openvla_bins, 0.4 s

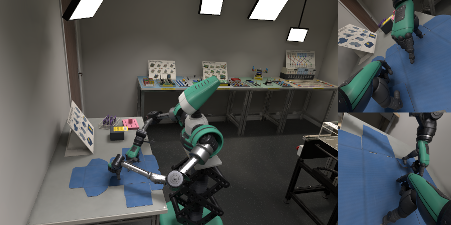R -238 359 1617, -8 92 39, -46 32 -83, 73, tips 14 -12 122, 15 107 123, 6 44 75, -10 40 66, -21 39 60. L -324 396 1506, -8 89 45, 38 45 -81, 31, tips 15 -15 107, 16 -79 107, 6 -44 74, -10 -40 66, -21 -39 60. Base. Camera 1845, 7 -92 -40

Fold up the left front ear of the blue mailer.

128 128 128 128 128 128 186 127 128 128 128 128 128 128 128 128 128 128 128 128 128 128 146 97 61 128 128 128 83 129 127 129 128 128 128 128 128 128 128 128 128 128 128 128 128 128 128
